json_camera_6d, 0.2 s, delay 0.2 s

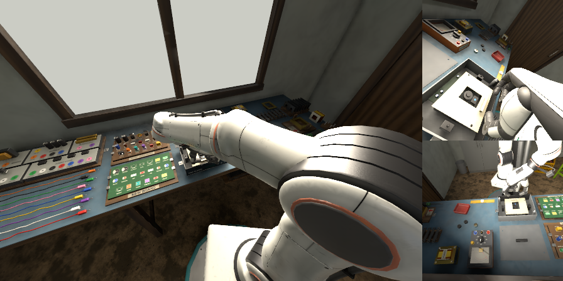R -22 90 669, -1 70 71, 93 -26 26, 32, tips 22 29 159, 22 104 161, 9 62 105, -14 57 94, -31 55 85. Base. Head 4 45. Camera 606, 0 -70 -71
{"arm": {"position": [-0.022, 0.090, 0.669], "rotation": [-0.368, -0.666, 0.649, 0.930, -0.256, 0.265], "gripper": 0.032, "thumb": [0.022, 0.029, 0.159], "index": [0.022, 0.104, 0.161], "middle": [0.009, 0.062, 0.105], "ring": [-0.014, 0.057, 0.094], "little": [-0.031, 0.055, 0.085]}, "base": [0.000, 0.000, 0.000], "head": [0.076, 0.794]}

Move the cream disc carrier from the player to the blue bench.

{"arm": {"position": [-0.023, 0.089, 0.675], "rotation": [-0.360, -0.668, 0.651, 0.933, -0.251, 0.258], "gripper": 0.032, "thumb": [0.022, 0.030, 0.159], "index": [0.022, 0.104, 0.161], "middle": [0.009, 0.062, 0.106], "ring": [-0.014, 0.057, 0.093], "little": [-0.030, 0.055, 0.085]}, "base": [0.000, 0.000, 0.000], "head": [0.077, 0.794]}
